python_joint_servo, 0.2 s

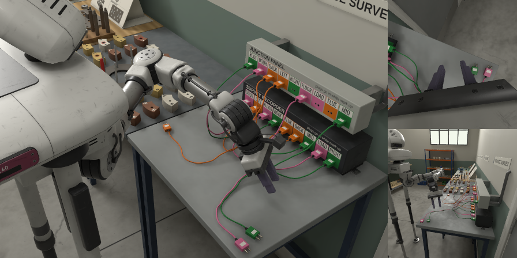R joints -32 100 80 130 -85 -67 -38, 591 -301 141, 23 -45 -86, -89 -45 0, 38. Torso joints 621. Base. Camera -122 -757 941, 54 58 -60, 73 -68 0
arm.servo_j([-0.565, 1.741, 1.400, 2.262, -1.489, -1.168, -0.670])
arm.gripper.move(0.038)
torso.move(0.621)
base.move(0.000, 0.000, 0.000)

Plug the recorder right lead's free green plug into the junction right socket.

arm.servo_j([-0.581, 1.691, 1.469, 2.344, -1.452, -1.103, -0.563])
